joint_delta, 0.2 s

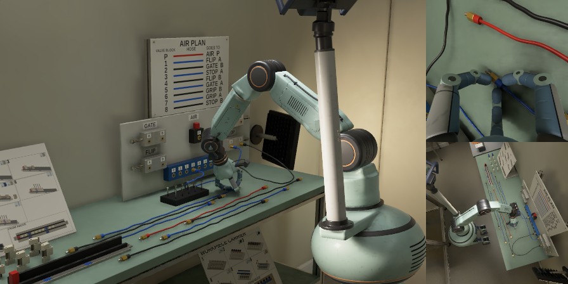R joints -1 44 92 136 -50 128, 519 -125 6, -4 -53 -85, 6 85 -53, 21, tips 0 -19 133, 16 9 132, -16 9 132. Torso joints 275. Base. Camera -790 1548 659, 63 -74 -21, -76 -65 1

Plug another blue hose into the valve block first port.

R501503500497503502492t500504500i497498500m503498500 B500500500
